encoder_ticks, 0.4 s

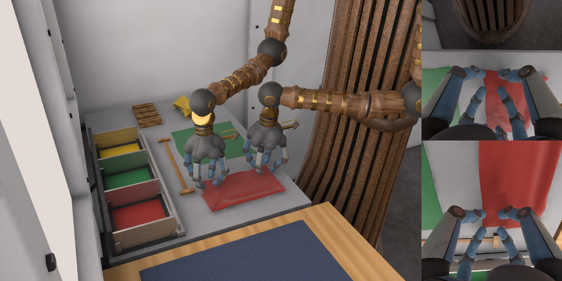R joints -7 8 -17 83 5 -89 -13, 564 -32 28, 1 6 -100, 80 60 4, 45, tips 0 -32 179, 32 0 179, 0 32 179, -32 0 179. L joints -51 -13 9 105 5 -90 -10, 350 -3 26, -1 -6 -100, -61 79 -4, 45, tips 0 32 179, 32 0 178, 0 -32 179, -32 0 178. Torso joints 606. Base. Camera 992 818 794, -39 -74 -54, -88 48 -2
1966,2141,1855,2993,2108,1036,1900,45,0,-32,179,32,0,179,0,32,179,-32,0,179,1465,1899,2149,3239,2104,1026,1936,45,0,32,179,32,0,178,0,-32,179,-32,0,178,606,0,0,2048

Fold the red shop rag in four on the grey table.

1966,2141,1855,2979,2108,1052,1899,45,0,-32,179,32,0,179,0,32,179,-32,0,179,1466,1898,2148,3224,2104,1043,1934,45,0,33,179,33,0,179,0,-33,179,-32,0,179,606,0,0,2048
